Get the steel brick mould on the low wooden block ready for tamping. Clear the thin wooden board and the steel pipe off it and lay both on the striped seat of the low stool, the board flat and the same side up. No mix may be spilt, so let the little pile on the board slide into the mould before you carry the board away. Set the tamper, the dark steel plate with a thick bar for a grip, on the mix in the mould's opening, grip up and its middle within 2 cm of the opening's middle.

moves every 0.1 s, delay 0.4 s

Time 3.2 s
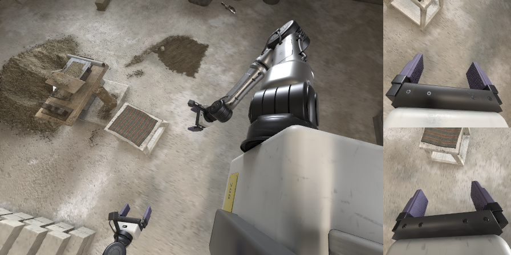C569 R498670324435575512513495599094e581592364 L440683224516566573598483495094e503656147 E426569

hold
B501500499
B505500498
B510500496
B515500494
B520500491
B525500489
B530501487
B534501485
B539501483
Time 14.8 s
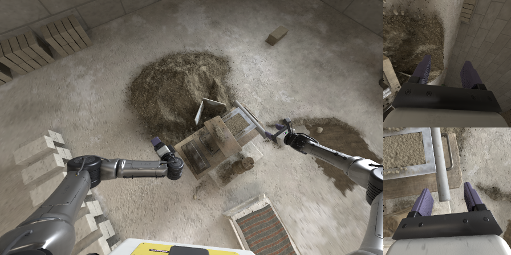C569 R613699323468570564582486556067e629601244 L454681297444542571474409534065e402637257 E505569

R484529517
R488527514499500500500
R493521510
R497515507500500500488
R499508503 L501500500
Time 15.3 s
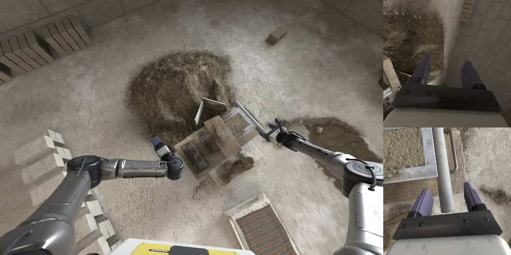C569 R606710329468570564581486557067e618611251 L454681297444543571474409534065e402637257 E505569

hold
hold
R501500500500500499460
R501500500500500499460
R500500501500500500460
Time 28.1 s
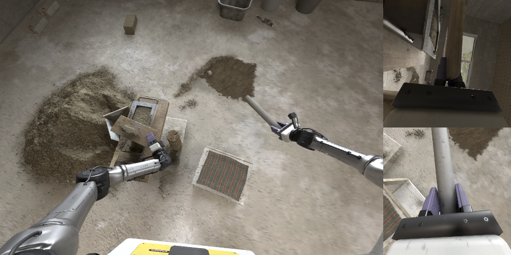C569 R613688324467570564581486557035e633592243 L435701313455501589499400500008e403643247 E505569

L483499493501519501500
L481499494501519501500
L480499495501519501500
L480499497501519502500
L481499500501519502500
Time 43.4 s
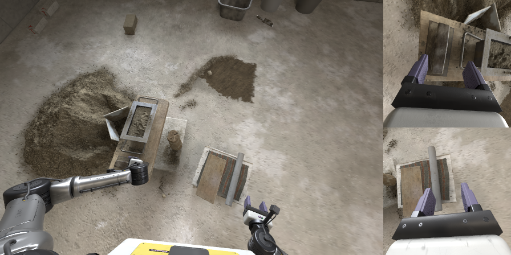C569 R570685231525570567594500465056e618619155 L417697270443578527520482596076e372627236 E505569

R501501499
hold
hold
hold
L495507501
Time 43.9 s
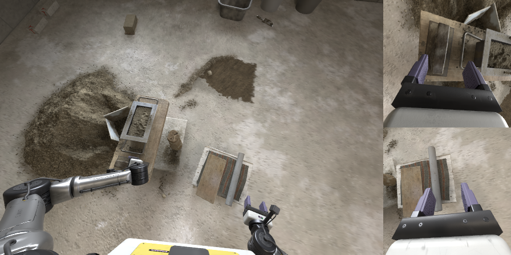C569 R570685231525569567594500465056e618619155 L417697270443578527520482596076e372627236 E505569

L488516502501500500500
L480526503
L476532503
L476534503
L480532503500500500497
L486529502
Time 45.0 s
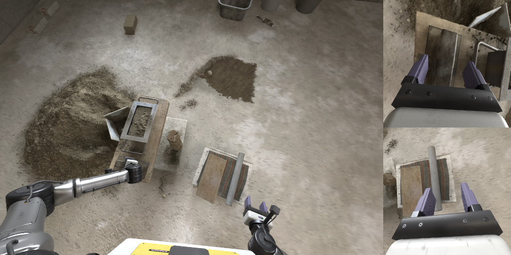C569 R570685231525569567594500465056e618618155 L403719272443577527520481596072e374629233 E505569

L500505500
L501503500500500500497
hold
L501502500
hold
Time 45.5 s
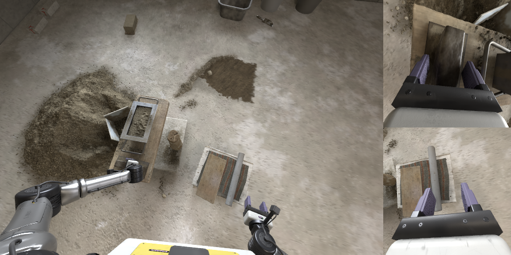C569 R570685231525569567594500465056e618618155 L402724272442577527520481596072e376631233 E505569

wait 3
L501503501501500499488
L502503501501500499460
L502503501502500499460
L502503501502500499460
L502503503502500499460
L502503502501500500460
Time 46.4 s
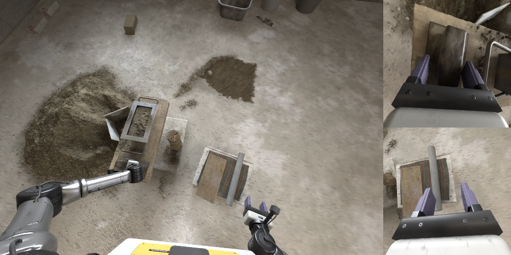C569 R570685231525569567594500465056e618618155 L402724272442577526520482596069e377632233 E505569

L501502501501500500490
L501502501501500499490
L501500501501501499490
L501498501
L501495501
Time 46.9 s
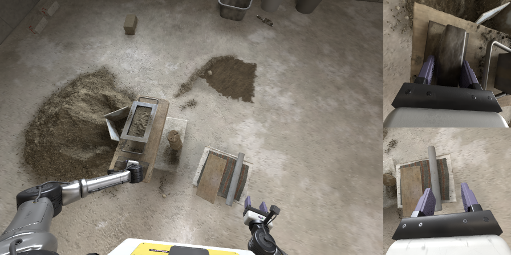C569 R570685231525569567594500465056e618618155 L403724272442577527520481596052e377632233 E505569

L501492500501500500500
L499488500
L499486500
L499483500
L500484500
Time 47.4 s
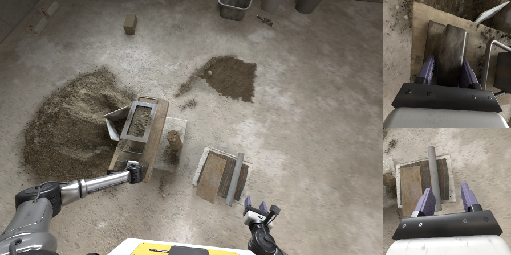C569 R570685231525569567594500465056e618618155 L403723272443577528520481596052e375631233 E505569

L500489500
L500493500
Le499497504
hold
hold
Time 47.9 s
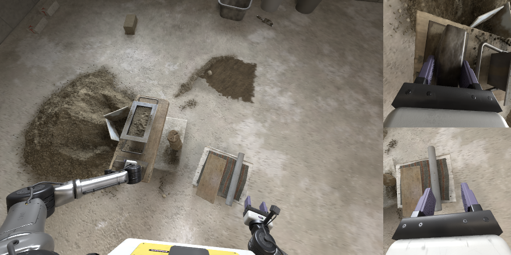C569 R570685231525569567594500465056e618618155 L403717271443577528520481596052e373628232 E505569

hold
hold
hold
L499498500
hold
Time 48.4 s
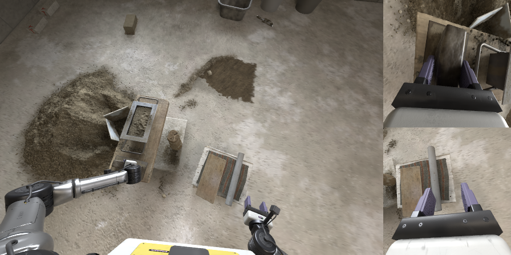C569 R570685231525569567594500465056e618618155 L403717271443577528520481596052e372628233 E505569

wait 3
L500496501
L500494501
L500490501500501500500
L499486500500503500500
L499479500500505500500
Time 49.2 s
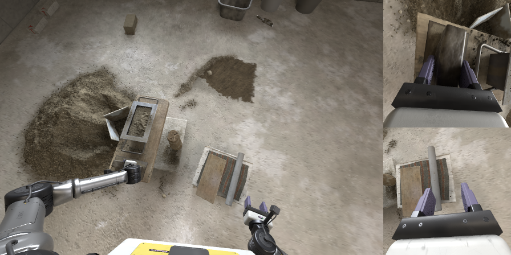C569 R570685231525569567594500465056e618618155 L402717271443577528520481596052e372628233 E505569

L499474501500507500500
L500471502500509500500
L500470504501510500500
L501474510501512500500
L502480517500513500500
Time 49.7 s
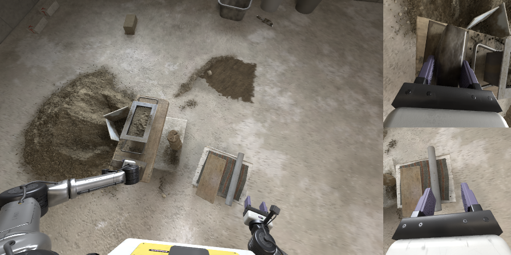C569 R570685231525569567594500465056e618618155 L403709271445578531526481595052e368623233 E505569

L504487526500516500500
L505492533500518500500
L506496537500519500500
L506497538501519500500
L507497538501519500500
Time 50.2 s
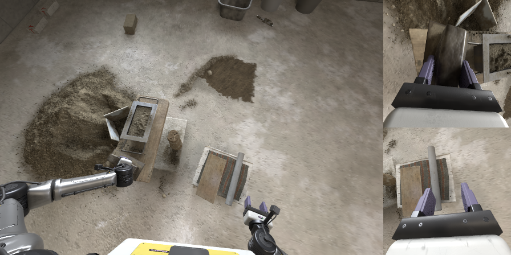C569 R570685231525569567594500465056e618618155 L403699276452578541544481588052e363615234 E505569

L507497537500519500500
L507497537500519500500
L506497538500519500500
L506497538501519500500e504493517
L506498538501519500500
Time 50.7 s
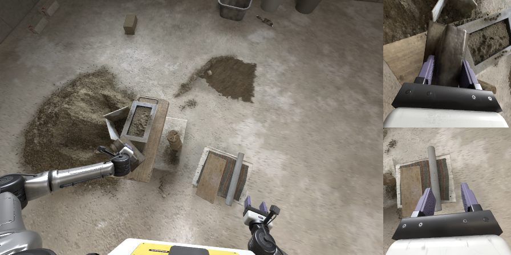C569 R570685231525569567594500465056e618618155 L406698295469577555571481567052e363613240 E505569

L507498537500519499500
L507499537500519499500
L507499537500520500500
L506500537500520500500
L506499537500519500500
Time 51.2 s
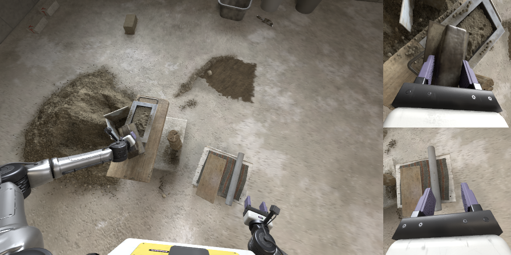C569 R570685231525569567594500465056e618618155 L410699316491577563591481536052e365610248 E505569

L506499536500518500500
L506498534500517500500
L505498530500515500500
L503497522500512500500
L501497514500507500500
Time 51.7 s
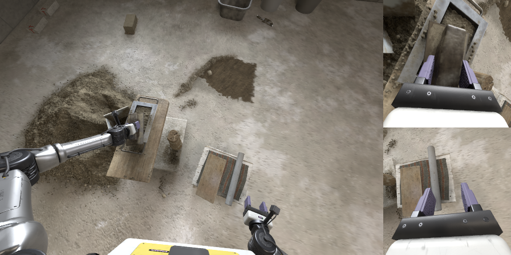C569 R570685231525569567594500465056e618618155 L413700334514577562598481502052e371608259 E505569

L500497507500503500500
L499498502
hold
hold
hold
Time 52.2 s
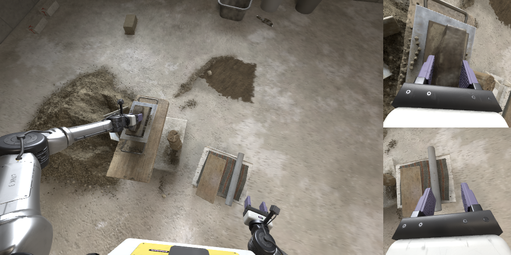C569 R570685231525569567594500465056e617618155 L415701344525577558597481484052e378604269 E505569

hold
L499496502
hold
hold
hold
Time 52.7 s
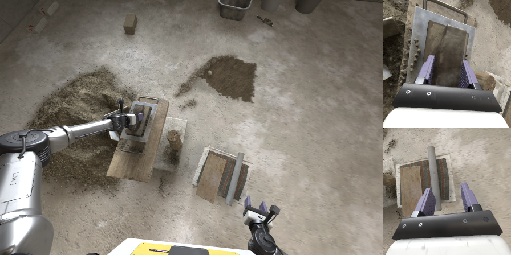C569 R570685231525569567594500465056e618618155 L415701345525577558597481484052e378604269 E505569

L500498502
L500501502
L500503502
L500503501
L500503501
L499503500
L499503501
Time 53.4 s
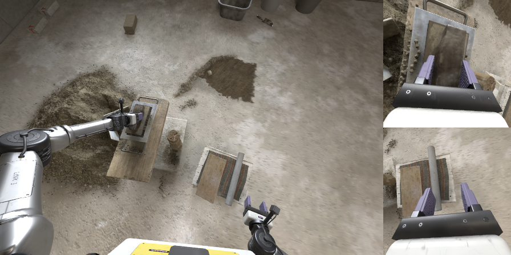C569 R570685231525569567594500465056e618618155 L415702345525577558597481484052e379605270 E505569

L499503501
L499503501
L499503501
L500503500
L500504500
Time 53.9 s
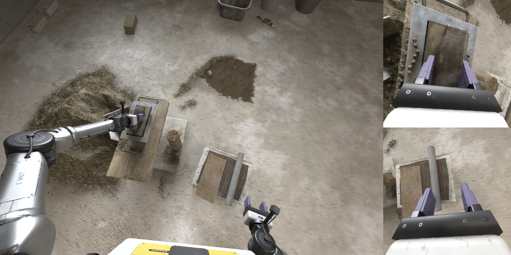C569 R570685231525570567594500465056e618618155 L416705345525577558597481484052e381608270 E505569

L499504500
L499504500
L499505500
L499506500
L500496499500500500500
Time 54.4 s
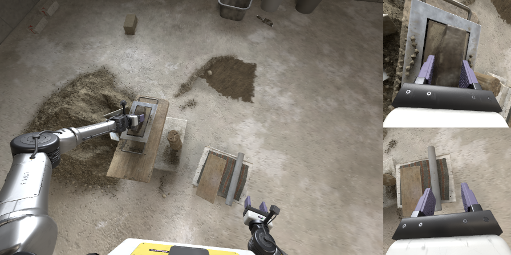C569 R570685231525569567594500465056e618618155 L416707345525577558597481484052e382610270 E505569

L500495499
hold
hold
hold
hold
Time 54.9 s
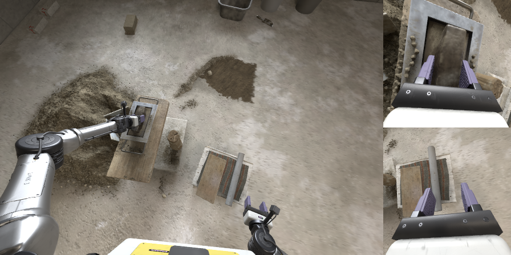C569 R570685231525569567594500465056e618619155 L416707345525577558597480484052e382610269 E505569

hold
hold
hold
hold
hold
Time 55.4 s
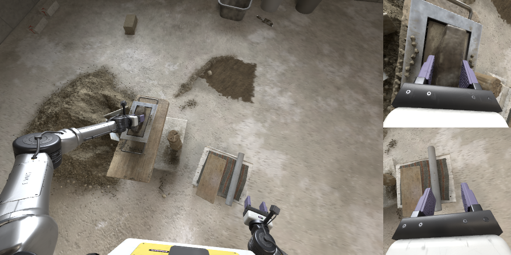C569 R570685231525569567594500465056e618618155 L416708345525577558597480484052e383610269 E505569

hold
hold
L499497500
hold
hold
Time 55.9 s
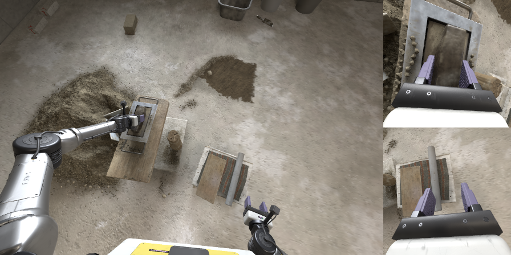C569 R570685231525569567594500465056e618618155 L416708345525577558597480484052e383610270 E505569

hold
L500501501500500500518
hold
hold
hold
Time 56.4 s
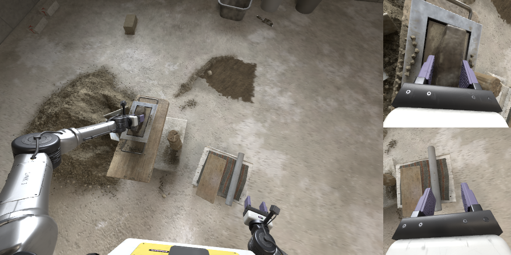C569 R570685231525569567594500465056e618618155 L416707345525577558597480484052e382610269 E505569

hold
hold
hold
L500497499
L499492498
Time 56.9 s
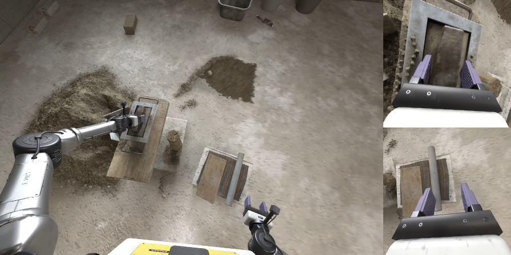C569 R570685231525569567594500465056e618619155 L416708346525577558597480484070e383610269 E505569

L498484497
L497477495500500500503
L496469492
L494462489500500500505
L493456485
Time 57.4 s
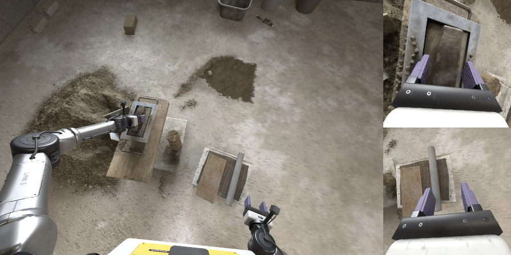C569 R570685231525569567594500465056e618619155 L415706345525577558597480484070e380607269 E505569

L492453483
L493458485
L495468489
L498482494
L500493498
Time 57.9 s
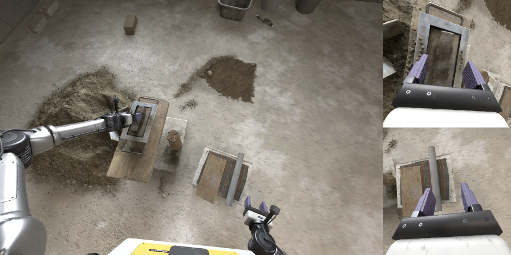C569 R570685231525569567594500465056e618618155 L413687339525577558597481484075e367591264 E505569

hold
hold
hold
hold
hold
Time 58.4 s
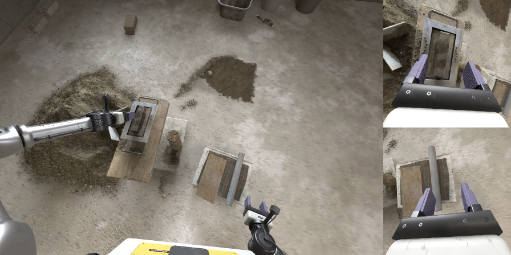C569 R570685231525569567594500465056e618618155 L411676335525577558597481484075e363584261 E505569

L501500499
hold
hold
hold
L499500500
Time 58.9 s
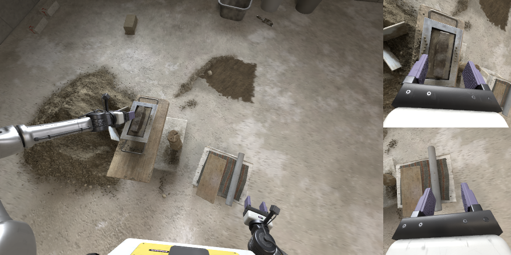C569 R570685231525569567594500465056e618618155 L411676335525577558597481484075e363584261 E505569

hold
hold
hold
hold
hold
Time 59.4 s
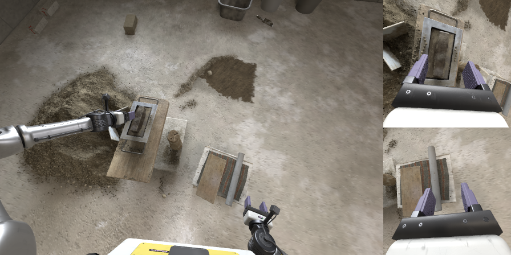C569 R570685231525569567594500465056e618618155 L411676335525577558597481484075e362584261 E505569

hold
hold
hold
hold
hold
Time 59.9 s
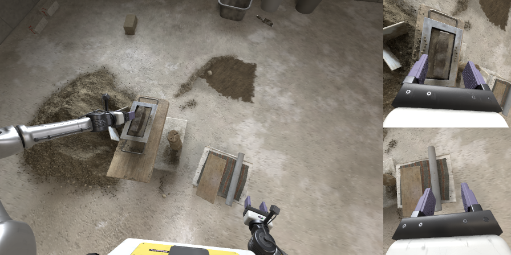C569 R570685231525569567594500465056e618618155 L411676335525577558597481484075e362584261 E505569

hold
hold
hold
hold
hold
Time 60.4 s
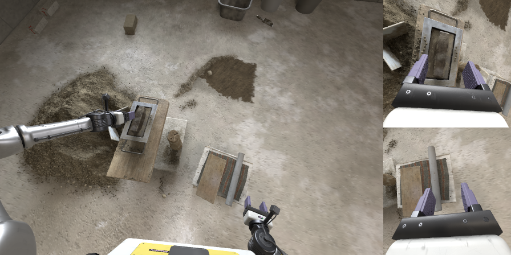C569 R570685231525569567594500465056e618618155 L411676335525577558597481484075e362584261 E505569

hold
hold
hold
hold
hold
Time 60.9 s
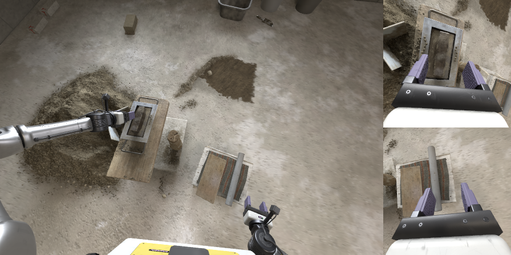C569 R570685231525569567594500465056e618618155 L411676335525577558597481484075e362584261 E505569

hold
hold
hold
hold
hold
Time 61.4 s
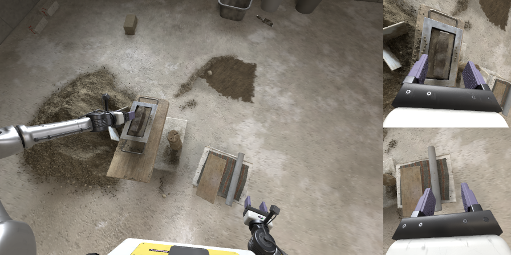C569 R570685231525569567594500465056e618618155 L411676335525577558597481484075e362584261 E505569

done
